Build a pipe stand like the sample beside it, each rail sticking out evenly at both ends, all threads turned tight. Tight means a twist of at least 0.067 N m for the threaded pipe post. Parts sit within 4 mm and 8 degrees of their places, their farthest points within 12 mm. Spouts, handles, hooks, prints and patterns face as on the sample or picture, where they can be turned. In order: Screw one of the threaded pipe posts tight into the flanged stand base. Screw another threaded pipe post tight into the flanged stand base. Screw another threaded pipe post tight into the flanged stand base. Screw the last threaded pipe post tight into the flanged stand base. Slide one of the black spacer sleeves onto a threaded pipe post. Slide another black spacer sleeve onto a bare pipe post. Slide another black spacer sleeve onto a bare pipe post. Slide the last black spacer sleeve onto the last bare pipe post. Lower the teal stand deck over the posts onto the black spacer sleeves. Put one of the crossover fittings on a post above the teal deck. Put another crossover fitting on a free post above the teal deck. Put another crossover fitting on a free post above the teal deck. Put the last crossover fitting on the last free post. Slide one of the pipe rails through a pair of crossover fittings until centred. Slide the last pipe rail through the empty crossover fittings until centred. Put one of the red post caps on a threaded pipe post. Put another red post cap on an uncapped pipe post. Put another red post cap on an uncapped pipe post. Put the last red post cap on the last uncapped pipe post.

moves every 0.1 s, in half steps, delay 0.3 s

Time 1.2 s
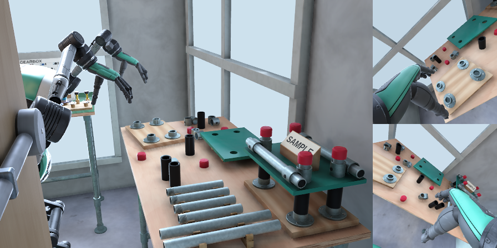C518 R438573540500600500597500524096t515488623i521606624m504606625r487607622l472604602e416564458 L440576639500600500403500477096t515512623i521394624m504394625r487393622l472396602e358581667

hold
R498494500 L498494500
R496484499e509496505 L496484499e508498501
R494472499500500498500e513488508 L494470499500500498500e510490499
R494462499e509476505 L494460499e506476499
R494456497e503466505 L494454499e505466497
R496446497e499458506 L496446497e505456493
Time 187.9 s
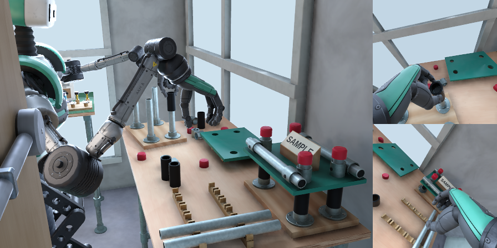C518 R510571470499600500589500545044t515518625i521577626m503576626r487577622l472579609e443580419 L484587618524589460414501450018t514477624i515432625m506455563r490457556l478458551e371565646

L500584502
L500576502
L500552502
L500528500
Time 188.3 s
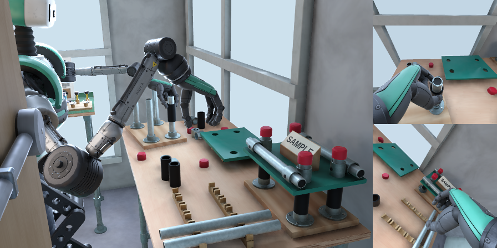C518 R510571470500600500589500545044t515518625i521577626m503576626r487577622l472579609e443580419 L484601618531580449414502450018t515477624i515432625m506455563r490457556l478458551e364566646

hold
L500504500t503476493i504523492
Lt501492498i501508498
Lt500501500i500499500
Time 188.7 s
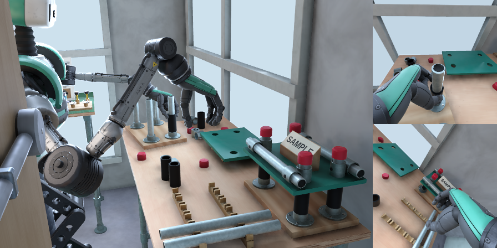C518 R510571470500600500589500545044t515518625i521577626m503576626r487577622l472579609e443580419 L484610619531580449414502450018t515477624i515432625m506455563r490457556l478458551e363569645

L500502502t499501500i499499500
Lt500502500i500499500
Lt500502500i500498500
Lt499505500i500495500m500501502r500501501l500501501
Lt499509500i500490500m500501505r500503503l500500503
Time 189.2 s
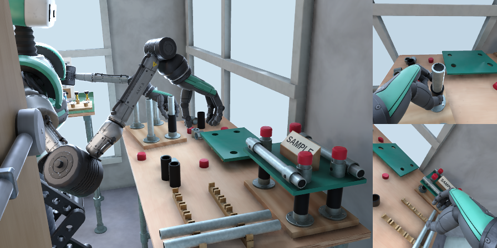C518 R510571470500600500589500545044t515518625i521577626m503576626r487577622l472579609e443580419 L484611619531580449414502450022t515480624i515430625m506455563r490457556l478458551e363569645

Lt500507500m500500506r500502506l500501504
Lt500503500i500495500m500500506r500501504l501503504
Lm500500506r500500503l501502505
Lm500501505r500500502l501501503
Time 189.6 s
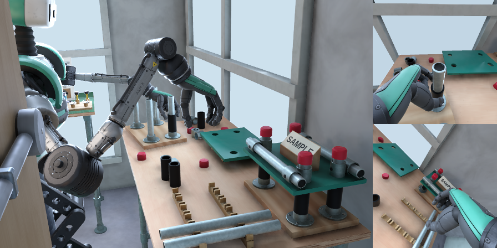C518 R510571470500600500589500545044t515518625i521577626m503576626r487577622l472579609e443580419 L484611619531580449414502450031t515486624i515423625m506456566r490459558l478459553e363569645

Lr500500502
Lr500500502l500500502
Lr500500502
Lr500500502
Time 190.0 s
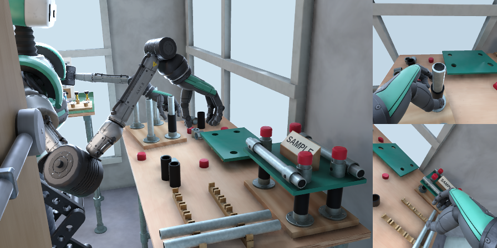C518 R510571470500600500589500545044t515518625i521577626m503576626r487577622l472579609e443580419 L484611619532580449414502450034t515487624i515420625m506456574r490460563l479461558e363569645

Lr500500502
L500494498
L500472498
L500446500
L500418500e501472506
L500400500t500501500i500499500
L502398502498498500500
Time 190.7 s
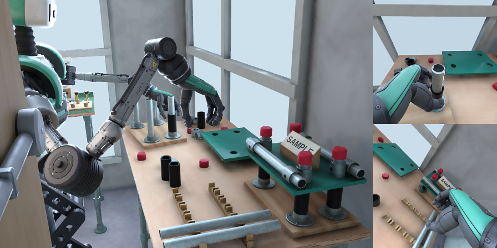C518 R510571470499600500589500545044t515518625i521577626m503576626r487577622l472579609e443580419 L484608619531580449414502450034t515487624i515420625m506456574r490460566l478461560e363569645

L507410509498494500500
L524438530500484500500
L539472550500472500500
L550506562498466500500
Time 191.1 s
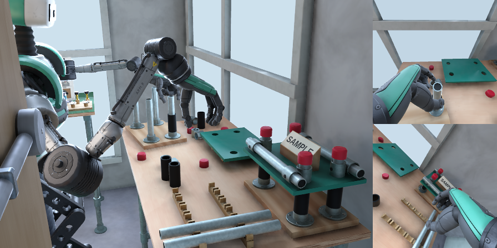C518 R510571470500600500589500545044t515518625i521577626m503576626r487577622l472579609e443580419 L484589619532580449414502449034t515487624i515419625m506456574r490460566l478461560e364564646

L551528564498464500500
L551548566500462500500
L553560566502460500500
L553566564500460500500
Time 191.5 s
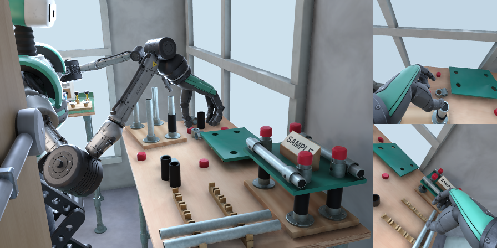C518 R510571470500600500589500545044t515518625i521577626m503576626r487577622l472579609e443580419 L493583630542579455426501433035t515488624i515419625m506456574r490460566l478461560e373567645

L553566564500460498500
L553568566500460498500e556528474
L551566564502462500500
L543558555502468500500
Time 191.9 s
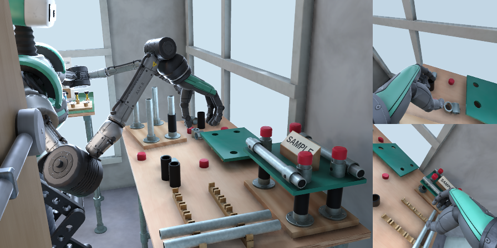C518 R510571470500600500589500545044t515518625i521577626m503576626r487577622l472579609e443580419 L503593642551579466445500417035t515488624i515419625m506456574r490460566l478461560e381573642

L534546541502474500500
L519526523
hold
L500500500500498500500
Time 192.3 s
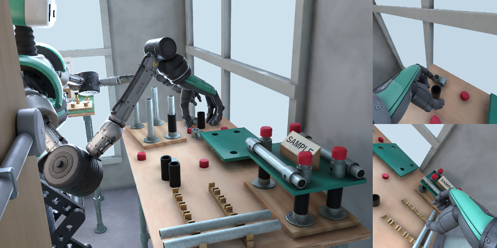C518 R510571470500600500589500545044t515518625i521577626m503576626r487577622l472579609e443580419 L515607657558579481470500405035t515488624i515419625m506456574r490460566l478461560e395579635

hold
L500500500
hold
hold
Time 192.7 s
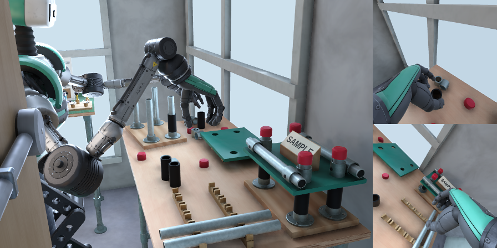C518 R510571470500600500589500545044t515518625i521577626m503576626r487577622l472579609e443580419 L517609659559579484474500403035t515488624i515419625m506456574r490460566l478461560e396579634

L500526500
L502552500500500498500
L502560500
L500548500
L500528500
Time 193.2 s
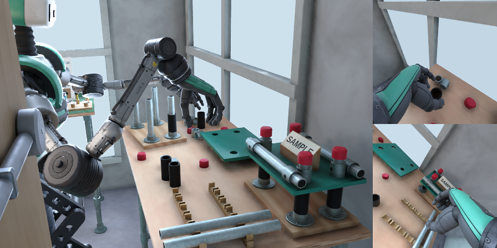C518 R510571470500600500589500545044t515518625i521577626m503576626r487577622l472579609e443580419 L517614659559579484474500403035t515488624i515419625m506456574r490460566l478461560e397581633

hold
hold
hold
Lt500495500i500505500
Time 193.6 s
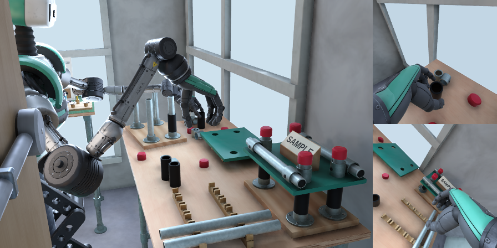C518 R510571470499600500589500545044t515518625i521577626m503576626r487577622l472579609e443580419 L517621659559579484474500403035t515488624i515419625m506456574r490460566l478461560e397583631

hold
Lt500495500i500505500
Lt500496500i500505500
Lt500496500i500505500
Lt500496500i500505500
Lt500496500i500505500
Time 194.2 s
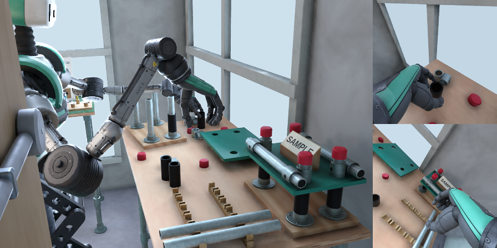C518 R510571470500600500589500545044t515518625i521577626m503576626r487577622l472579609e443580419 L517621659559579484474500403028t515483624i515424625m506456574r490460566l478461560e397583631

Lt500496500i500505500
Lt500499500i500501500
Lt500489498i501511497m500500499r500500499l500500499
Lt502478494i503522493m500500497r500500497l501500497
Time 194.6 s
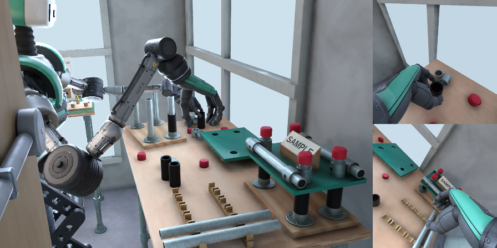C518 R510571470500600500589500545044t515518625i521577626m503576626r487577622l472579609e443580419 L517621659559579484474500403021t515479625i515429626m506456574r490460566l478461560e397583631

Lt503469489i505531488
Lt503470490m500500497r500500497
Lt503470490i502530488m500500497r500500497l501500497
Li494530488m500500497
Lt509472490i493530487m500500497r500500497
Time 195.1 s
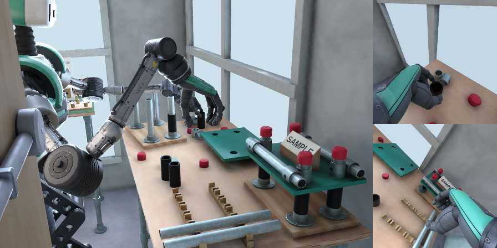C518 R510571470499600500589500545044t515518625i521577626m503576626r487577622l472579609e443580419 L517621659559579484474500403017t515476624i522431626m506456571r490460563l479461557e397583631

Lt511475492i495528489m500500497r500500497l500500498
L496490499t512477493i500524491m500500497l500500498
L494464497500502502500t508473491i504526491m500500497r500499498l500500498
L482432501500508500500t503475493i504523493m500500497r500499498l500499498e476472527
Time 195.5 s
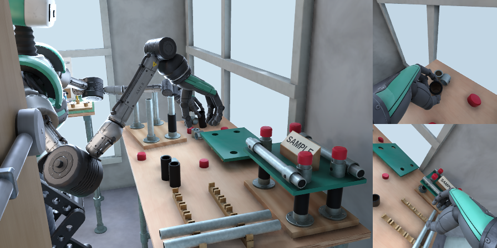C518 R510571470500600500589500545044t515518625i521577626m503576626r487577622l472579609e443580419 L517621659560579484474500403016t510475623i519431625m506456568r490460560l479461555e397583631

L457418506500518500500t500473491i504526491m500499498e447462543
L434414511500526500500t500470490i505529490r499499499
L423416513500532500500i505529489m500499499l500499499
L423416513500532500500t500471490r499498499
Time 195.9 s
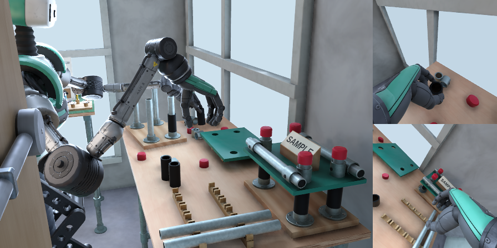C518 R510571470499600500589501545044t515518625i521577626m503576626r487577622l472579609e443580419 L516614659559579483472500404017t520476624i515432625m506456564r491460558l479460552e395581634

L424416511500532500500i505530489
L424416509498534500500
L424416511498534500500
L424416511500534500500
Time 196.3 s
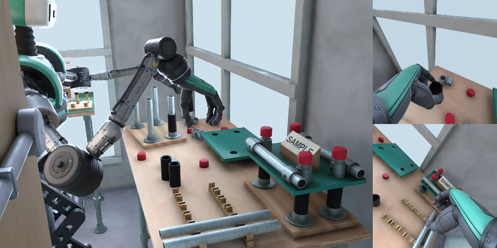C518 R510571470499600500589500545044t515518625i521577626m503576626r487577622l472579609e443580419 L501598661554579472454501411017t519476624i514431625m506455563r490459556l478459551e378572643

L424416511500534500500
L422422511498534500500
L419430513498534500500
L424452511500532500500t500471490i505530488r500499500l500499500
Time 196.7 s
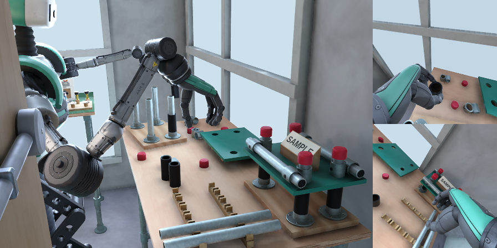C518 R510571470499600500589500545044t515518625i521577626m503576626r487577622l472579609e443580419 L485581663546579460434501425017t517476624i515431625m506455563r490458556l478459551e364561647

L432478510500528500500
L452496507498520500500
L477500505498510500500
L496498501500504500500t507472491
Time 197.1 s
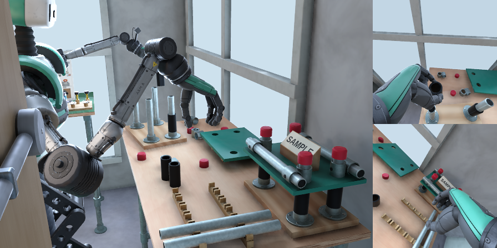C518 R510571470499600500589500545044t515518625i521577626m503576626r487577622l472579609e443580419 L468568665536579451418501442017t517476624i516431625m506455563r490457556l478459551e353551646

L500498500
Lt510472491
L498498498500500502500
L500500498501502504500
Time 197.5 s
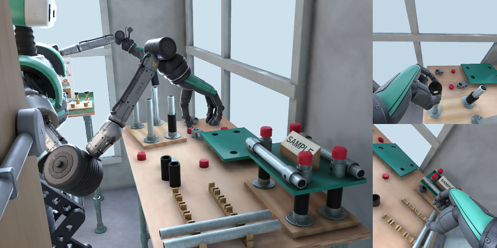C518 R510571470499600500589500545044t515518625i521577626m503576626r487577622l472579609e443580419 L462568666531579447413501450016t511475623i520432626m506455563r490457556l478458551e350548646

L503502496505502509500
L505506495506502513500
L505508495504502513500
L503512496t506471490
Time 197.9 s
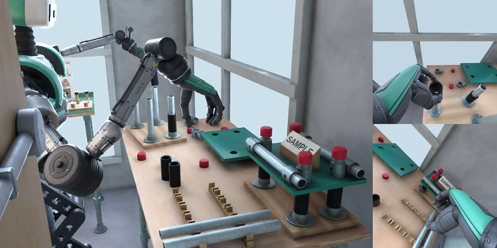C518 R510571470500600500589500545044t515518625i521577626m503576626r487577622l472579609e443580419 L462568665529580448413500451017t515475624i520432626m506455563r490457556l478458551e350548646

L500512498502502502500
L498512500
L498512502
hold
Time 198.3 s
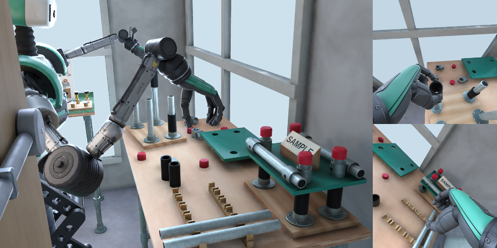C518 R510571470499600500589500545044t515518625i521577626m503576626r487577622l472579609e443580419 L462570665523583449413494452017t516476624i520432626m506455563r490457556l478458551e354552647

Lt505470490i500530488
hold
hold
L496502501i505528490
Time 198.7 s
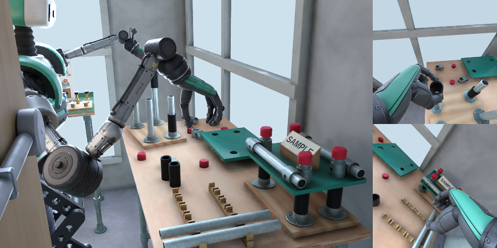C518 R510571469500600500589500545044t515518625i521577626m503576626r487577622l472579609e443580419 L462571664523584450412495452017t518476624i520432625m506455563r490457556l478458551e354552647

L496494501
L496488499
L498482500t502471490
L500484498
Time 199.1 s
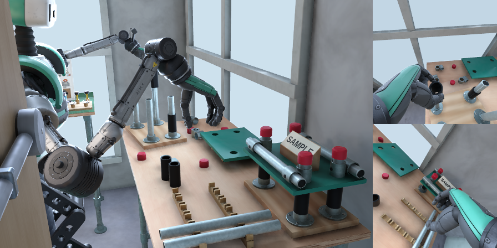C518 R510571470499600500589500545044t515518625i521577626m503576626r487577622l472579609e443580419 L463571665523584450412496452017t520476624i515432625m506455563r490457556l478458551e354552647

Lt498472490i505529489
hold
hold
L498498500504498499500
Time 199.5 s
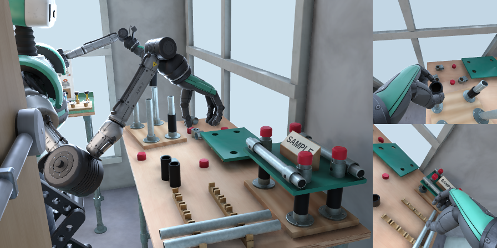C518 R510571470500600500589500545044t515518625i521577626m503576626r487577622l472579609e443580419 L462568665522584450412494452017t521475624i515432625m506455563r490457556l478458551e355553647

L498500500510498499500
L498502500514496498500
L498502498515496496500
L498508498512498498500t499471490i505530488
